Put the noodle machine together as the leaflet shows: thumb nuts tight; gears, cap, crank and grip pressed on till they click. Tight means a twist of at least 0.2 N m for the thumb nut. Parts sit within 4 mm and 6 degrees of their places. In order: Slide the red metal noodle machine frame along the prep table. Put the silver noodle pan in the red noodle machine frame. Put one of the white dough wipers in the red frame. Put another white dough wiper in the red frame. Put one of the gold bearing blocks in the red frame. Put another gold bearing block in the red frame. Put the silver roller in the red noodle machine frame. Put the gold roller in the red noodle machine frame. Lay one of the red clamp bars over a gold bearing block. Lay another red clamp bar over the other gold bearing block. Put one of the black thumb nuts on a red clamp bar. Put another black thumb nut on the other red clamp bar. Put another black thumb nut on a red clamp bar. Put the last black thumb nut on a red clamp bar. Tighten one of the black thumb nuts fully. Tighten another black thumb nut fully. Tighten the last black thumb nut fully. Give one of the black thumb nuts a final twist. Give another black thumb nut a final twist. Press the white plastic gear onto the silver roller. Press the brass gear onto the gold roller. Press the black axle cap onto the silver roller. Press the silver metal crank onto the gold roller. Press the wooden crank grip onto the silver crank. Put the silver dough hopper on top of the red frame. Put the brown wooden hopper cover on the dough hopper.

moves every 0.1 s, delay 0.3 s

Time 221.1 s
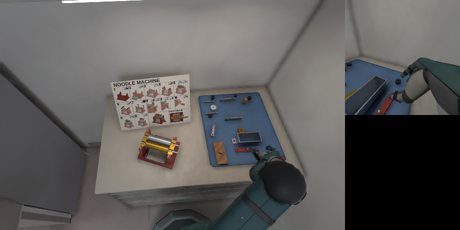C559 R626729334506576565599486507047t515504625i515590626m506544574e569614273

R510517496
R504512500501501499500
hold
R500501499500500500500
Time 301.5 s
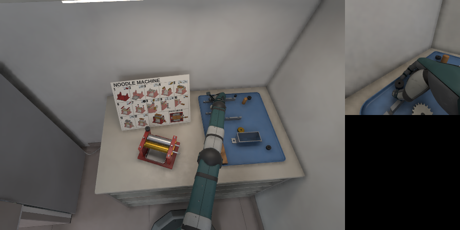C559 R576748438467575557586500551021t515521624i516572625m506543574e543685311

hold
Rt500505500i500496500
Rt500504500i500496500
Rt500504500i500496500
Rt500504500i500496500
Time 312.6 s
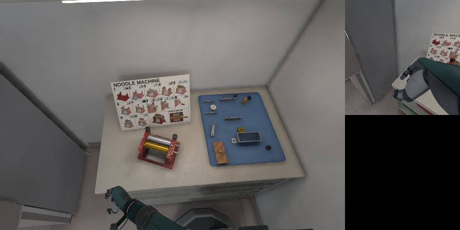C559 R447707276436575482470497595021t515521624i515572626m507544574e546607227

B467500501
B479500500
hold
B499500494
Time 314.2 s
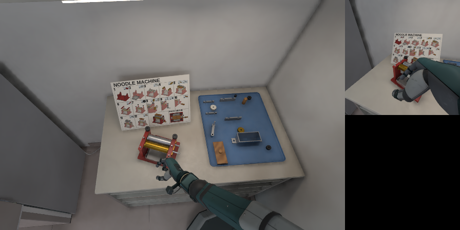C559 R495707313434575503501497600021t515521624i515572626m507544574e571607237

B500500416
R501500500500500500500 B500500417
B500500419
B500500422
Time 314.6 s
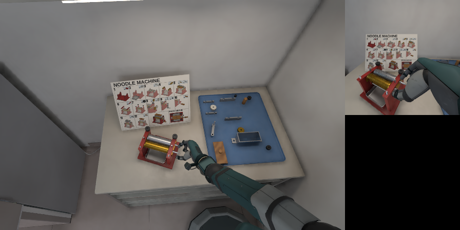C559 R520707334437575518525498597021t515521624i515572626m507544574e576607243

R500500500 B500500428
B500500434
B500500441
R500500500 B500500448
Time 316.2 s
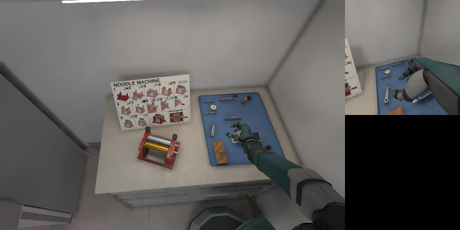C559 R579707357451575545566498575022t515521624i515572626m507544574e587607249

R527501545501506501500
R533503552501507501500
R540505556501507501500
R544507557501507500500
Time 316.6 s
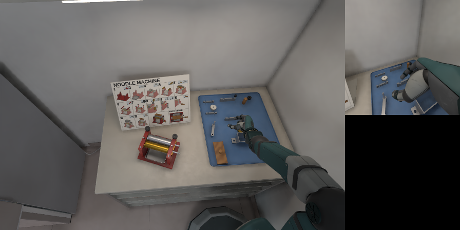C559 R586707372453574548570499571024t515520624i515574626m507544574e588610261

R547510555501508500500
R549512553502508501500
R552515551502508501500
R553518550502507500500
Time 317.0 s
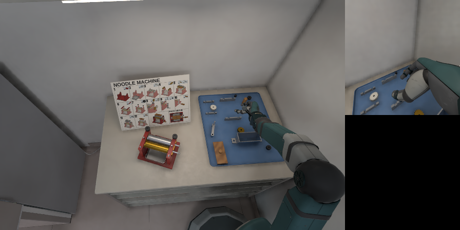C559 R605710398458574553578500563024t515520624i515574626m507544574e594619279

R552523547502507500500
R551528543502507501500
R545532536501506501500
R536535529501504500500
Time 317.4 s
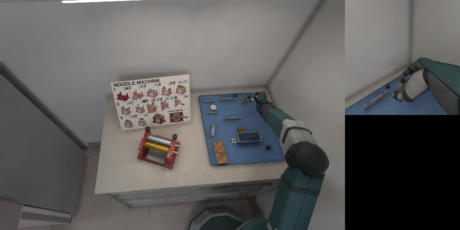C559 R622717417462573557583499556024t515520624i515574626m507544574e602635296

R525535521502503500500
R515533514
R507527509
R503520506
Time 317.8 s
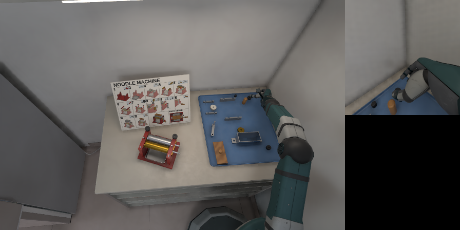C559 R637733431465572560586500550024t515520624i515574626m507544574e609655307

R501512503
hold
hold
hold
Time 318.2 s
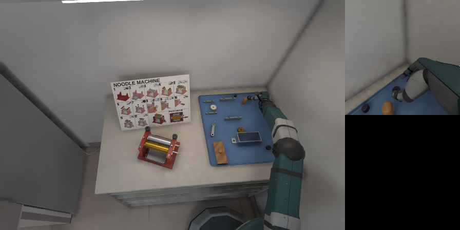C559 R638740433465571561586500550024t515520624i515574626m507544574e610663310

R498509503
R496518505
R495522506500499501500
R496517506
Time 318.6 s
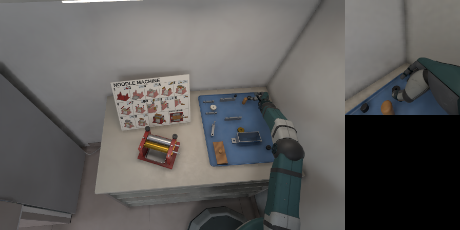C559 R638741433465571561586499550024t515520624i515574626m507544574e610664311

R497509504
hold
hold
hold
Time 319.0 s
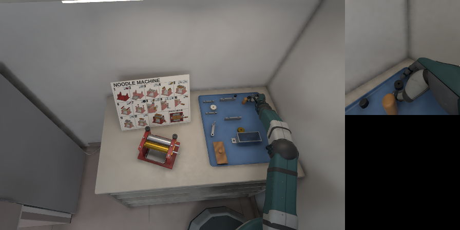C559 R636748436464571561586500551024t515520624i515574626m507544574e610671313

Rt500506500i500494500
hold
Ri500494500
Rt500504500i500494500
Rt500504500i500494500
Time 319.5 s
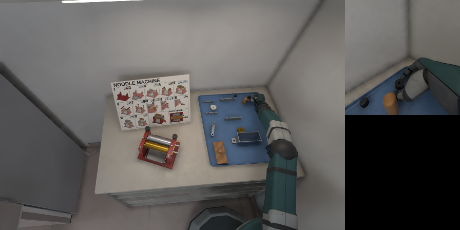C559 R636748436464571561586500551018t515523624i515570626m507544574e610671313

Rt500504500i500494500
Rt500501499i500497499
Rt500506498i501492497m500500499
Rt501513497i502487496m500500497
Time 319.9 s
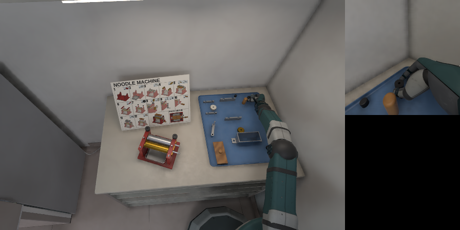C559 R636748436464571561586500551012t515527625i515564626m507544574e610671313

Rt501517496i502485495
Rm500500497
Ri502485495m500500497
Rm500500497
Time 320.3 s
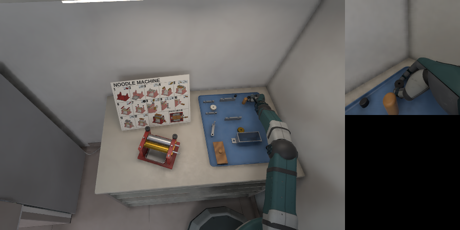C559 R636748436464571561586500551011t515528624i515563625m507544572e610671313

Rm500500497
hold
Rm500500497
hold
R501494499500500500500m500500497
R502485496
R500472495m500501498
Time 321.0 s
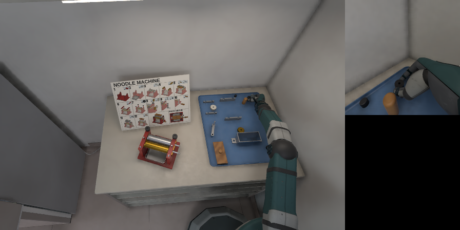C559 R636748436464571561586500551010t515528624i515563625m507544566e610671313

R495462495
R481457497500498500500
R463456498500495500500
R447460498500493500500
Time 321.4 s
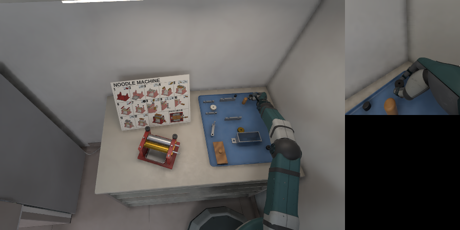C559 R636738434464571561586500551011t515528624i515563625m507545564e609662310

R436467496499491500500
R431473495499490500500
R428477493500490500500
R427480491500490500500
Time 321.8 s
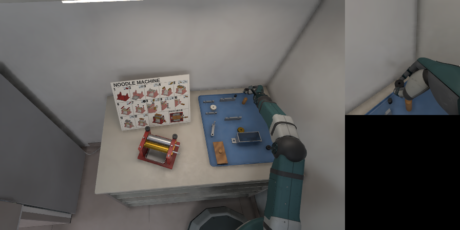C559 R613721432458571557580500560011t515528624i515563625m507545563e601648306

R426483488499489500500
R426485485499489500500
R427487482500489500500
R427488479500489500500
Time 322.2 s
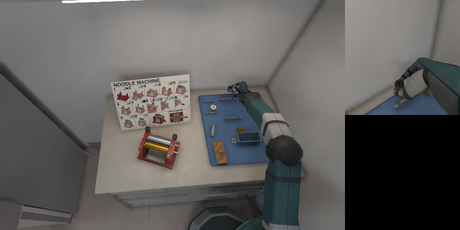C559 R587713428451571551572500570011t515528624i515563625m507545563e590639301

R428490477500489500500
R429491474500489500500
R429492470499489500500
R431493467499489500500
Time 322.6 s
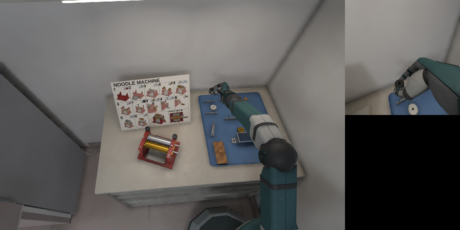C559 R554708418443571542558499581011t515528624i515563625m507545563e580632295

R432494465500489500500
R434494462500488500500t502516495m500500499
R435495459500488500500
R437497456499488500500
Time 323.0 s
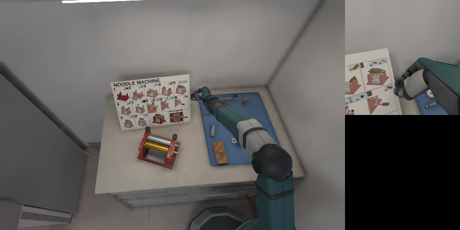C559 R530705406438571533547500589011t515528624i515563625m507545563e572627288

R439498454499488500500
R441499451500488500500
R443500448500488501500
R446502445500488500500
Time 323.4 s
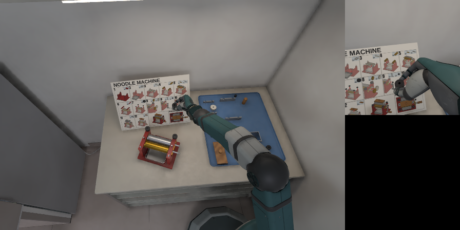C559 R505704388433571522531500595011t515528624i515563625m507545562e565623280

R449504444499488500500
R454505445499488500500
R459507447500489500500
R466510454500490500500
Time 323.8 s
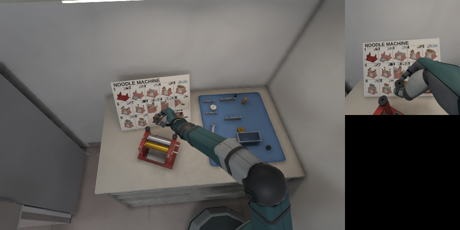C559 R483705366431571510514500599011t515528624i515563625m507545562e559620272

R473512461500492500500
R482515472499495500500
R490517484499497500500
R495514493
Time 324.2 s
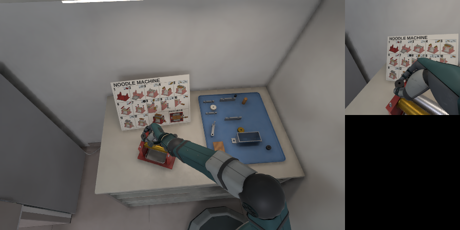C559 R469709347430571501500500600011t515528624i515563625m507545562e555619267

R497507497
hold
hold
hold
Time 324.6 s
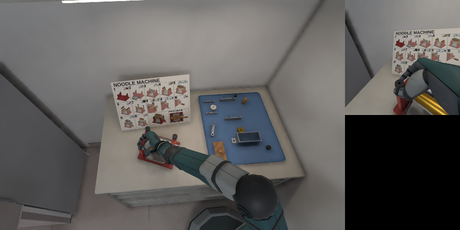C559 R467714342430571498498500600011t515528624i515563625m507545562e553620267

R500505501
R500509501
R500511501
R500510500
R500507500
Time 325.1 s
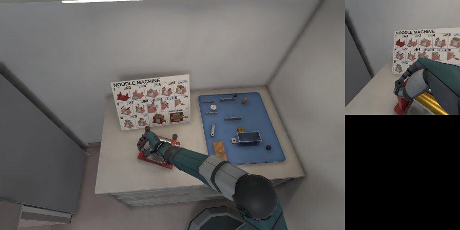C559 R467715342430571498498500600011t515528624i515563625m507545562e552621268

R500503500
hold
hold
Rt501508498i501492498
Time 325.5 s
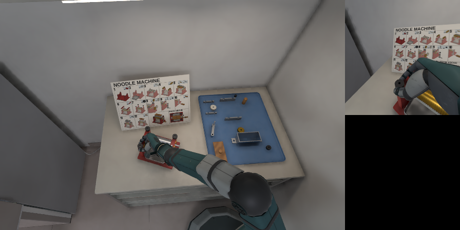C559 R467718342430571498498500600010t515528624i515563625m507545562e551622269

Rt499500500i500500501
Rt500498500i500502500
Rt500496500i500504500
Rt500494500i500507499m500500502
Rt500494500i500507499m500499506
Rt500497500i500504500
Rm499500506
R500495500m499500506
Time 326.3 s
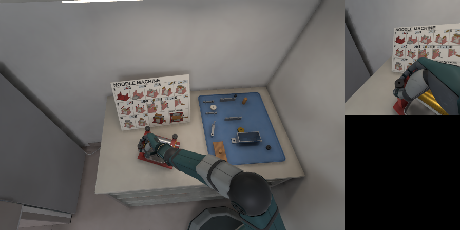C559 R467719342430571498498501600019t515523624i515569625m507545563e551622269

R500486500
R500477500m500499504
R500472500m500500502
R500477500m500500501
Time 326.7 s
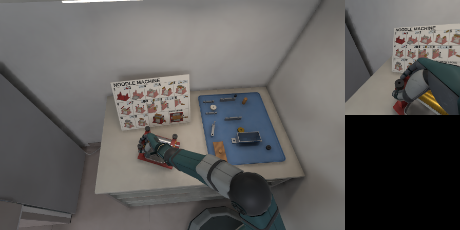C559 R466717342430571498498500600022t515521624i515572626m506544572e552621268

R500488499
hold
R500501500
hold
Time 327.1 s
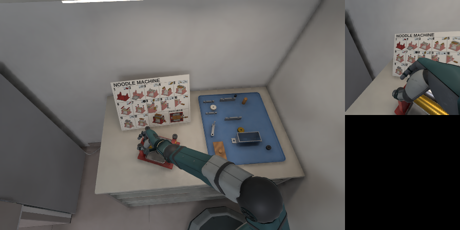C559 R467708342430571498498500600022t515521624i515572626m506544574e555618265

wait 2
Rt500497501i500505501m500500504
Rt500487502i501514501m499504521
Rt500475501i503525500m498525543
Rt500472499i506524499m499549546
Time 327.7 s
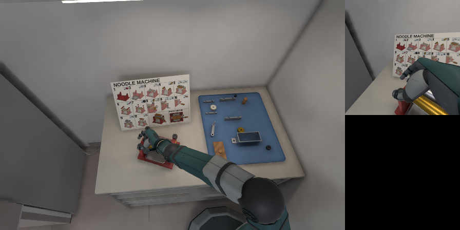C559 R467708342430571498498500600022t515521624i515572626m506544574e555618265

Rt500479497i507519498m501557529
Ri506510498m502536508
Rm502520500
Rm501508499
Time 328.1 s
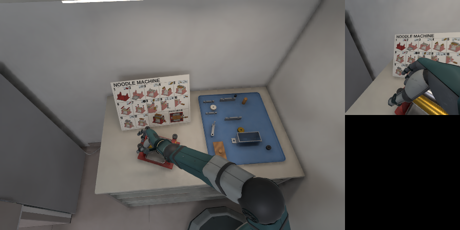C559 R467708342430571498498500600077t515495625i519599626m504576623e555618265

hold
R502499500501500500500t501505501i500494501m500494499
R510498501501500498500t500511501i500488501m500488500
R520497503502500496500t500515501i500487500m500488500
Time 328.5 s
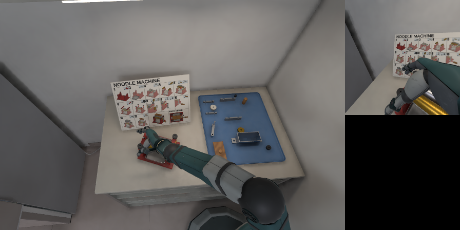C559 R467708342430571498498500600096t515488623i524606624m507606626e555618265

R531497509503501494500t500513500i500489499m500487500
R540498515502502493500t500512500i500489500m500488500
R550498521502504492500t500513500i500487500m500488500
R559498525502506492500t500513500i500487500m500488500
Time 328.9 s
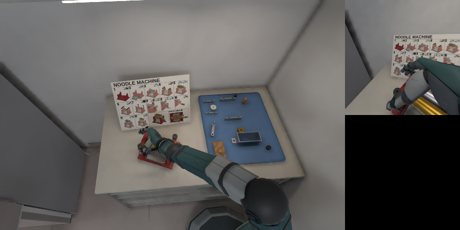C559 R472707343433574500498498600077t515501624i524592625m507594625e559616264

R566499526502507492500t500502500i500499500m500499500
R569500526502507491500t500506499i500498500m500497499
R571501524501507491500t500502500i500497500m500495500
R572501523501508491500t500503500m500495500
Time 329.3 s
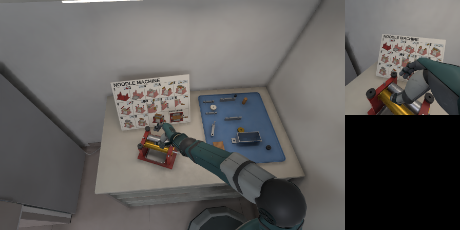C559 R497706353442581507505495600048t515516624i524578625m506579625e567613263

R574502519500508491500t500502500m500496500
R575502516500508491500t500506500i500498500
R576504512499508492500t500501500i500499500m500499500
R576504509499509492500t500504500i500497500m500497500
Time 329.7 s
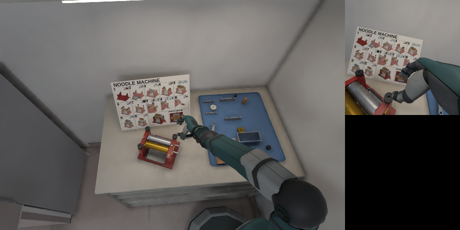C559 R526707362454588514515492599042t515518624i524575625m506575625e575611262

R577505505498508492500t500498500i500501500m500500501
R578506501498508491500i500501500
R578507498497508491500t500498500m500501500
R577508494497508492500
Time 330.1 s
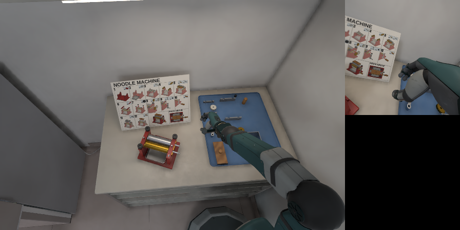C559 R557709366466592517525492596037t515521624i524573625m506573625e582610260

R576510490496508492500
R576511486496508492500
R575513483496508492500
R574516480495507492500
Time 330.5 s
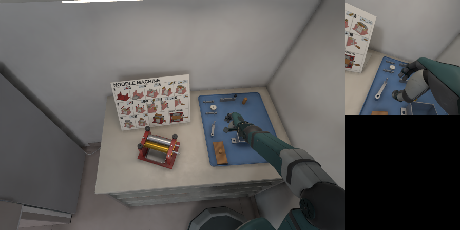C559 R583712364477596517534492594040t515519624i524574625m506574625e588609259

R572519477494507493500
R569522476494506493500
R562526478494505493500
R553529482494503494500
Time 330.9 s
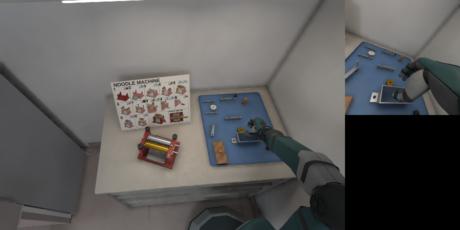C559 R616719356489599511544495590040t515519624i524574625m506574625e594610260

R541531489495501495500
R529530495496499496500
R518527499497499497500
R510521501498499498500
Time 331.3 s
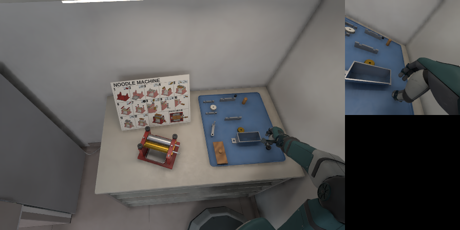C559 R636729349497600504548498588040t515519624i524574625m506574625e603614266

R504512500
hold
hold
R500500500500500500500
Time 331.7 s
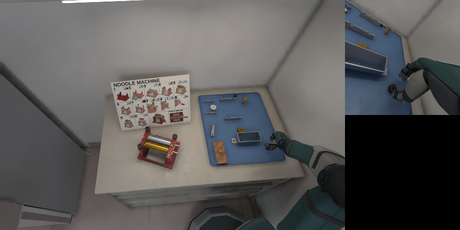C559 R642739349500600500546500589040t515519624i524574625m506574625e607618273

R500502500
R500509500
R500517500
R500521500
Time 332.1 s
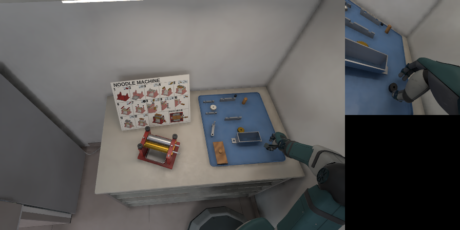C559 R642740349500600500546500589040t515519624i524574625m506574625e607618273

R500518500
R500510500
R500504500
hold
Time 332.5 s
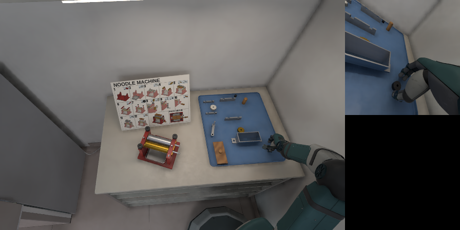C559 R642746349500600500546500589040t515519624i524574625m506574625e610621277

Rt500505500i500495500m500495500
hold
Rm500495500
Rt500504500i500496500m500495500
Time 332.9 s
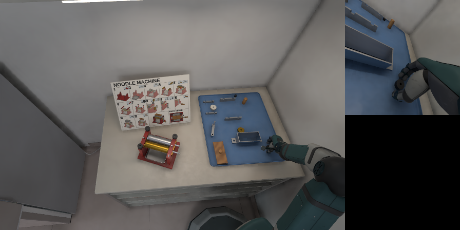C559 R642748349500600500546500589038t515520624i524574625m506573625e610622278

Rt500504500i500496500m500495500
Ri500496500m500495500
Rt500504500i500495500m500495500
Rt500504500i500496500m500495500
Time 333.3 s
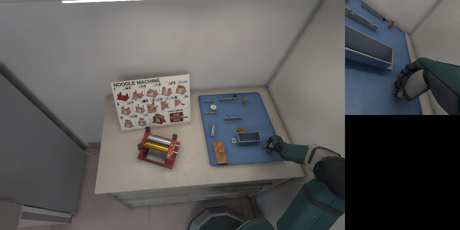C559 R642748349500600500546500589026t515526624i524568625m506566625e610622278

Rt500499500i500495500m500500499
Rt500503499i500499500m500498499
Rt501510498i499497499m500496498
Rt501516496i499496498m500493498
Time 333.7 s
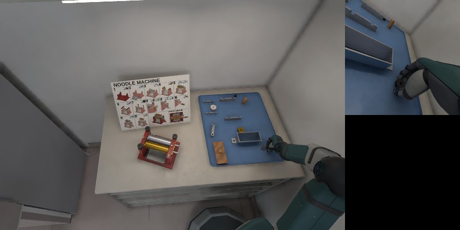C559 R642748349500600500546500589021t515527625i524564625m506563626e610622278

Rt501512497m500495498
Ri499494498m499494498
hold
hold
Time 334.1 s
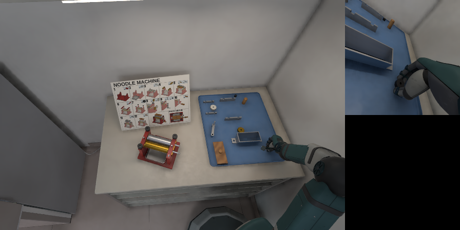C559 R642748349500600500546500589019t516529624i524564625m507563625e610622278

R497493496500499500500m500494498
R492485491
R481480485500497500500
R470479483500495500500
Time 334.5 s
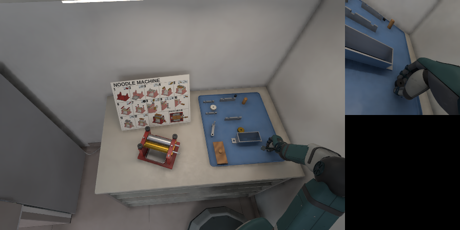C559 R642748349500600500546500589019t516529624i524564625m506562625e610621277

R457476486500492500500
R446474490500489500500t500512497m500494498
R437473495500486501500t500514496i499493498m500493497
R432474498499484501500t500515496i499492498m500492497
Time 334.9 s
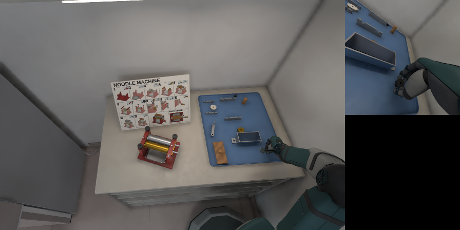C559 R633740343501600500541499591019t516529624i524563625m506562625e602614267

R430475499499483501500
R428476499500483501500
R426476498500482501500i499493498
R425478496500481501500
